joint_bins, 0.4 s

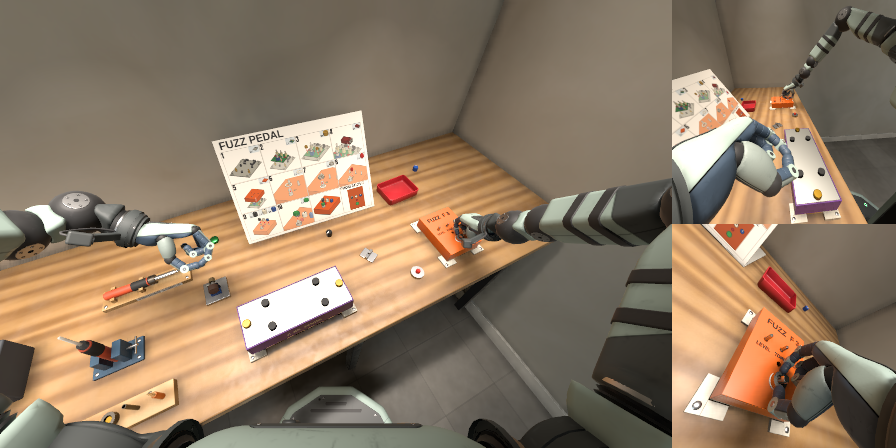R joints 125 34 -1 97 -5 7 -39, 551 -355 46, 0 0 -100, 100 9 0, 8, tips 11 25 91, 17 54 93, 5 38 60, -8 35 54. L joints 153 41 -21 110 -45 -58 -32, 356 242 232, -56 -51 -66, -66 75 -1, 0, tips 14 -34 90, 16 -42 92, 5 -37 56, -8 -35 50. Torso joints 739. Base. Head 0 52. Camera 129 0 646, 62 0 -78, 0 -100 0

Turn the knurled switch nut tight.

128 128 128 128 128 128 128 34 129 122 129 127 135 129 128 128 128 128 128 128 128 128 128 128 128 128 128 0 128 128 128 128 128 128 128 128 128 128 128 128 128 128 128 128 128 128
